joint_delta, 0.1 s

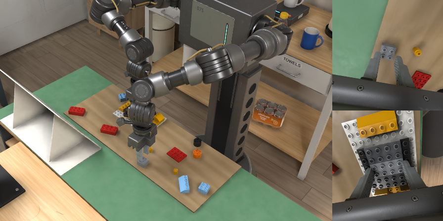R joints 99 8 -111 104 -69 4 90, 470 -68 52, 1 0 -100, -100 -9 -1, 57. L joints 102 4 -128 64 -60 27 -108, 637 131 61, 0 0 -100, -99 -16 0, 29. Torso joints 744. Base. Camera 1321 879 1172, -55 -51 -66, -70 71 3

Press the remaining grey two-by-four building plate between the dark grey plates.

R500500501503500499503515 L500500500501500499500500 B500500500
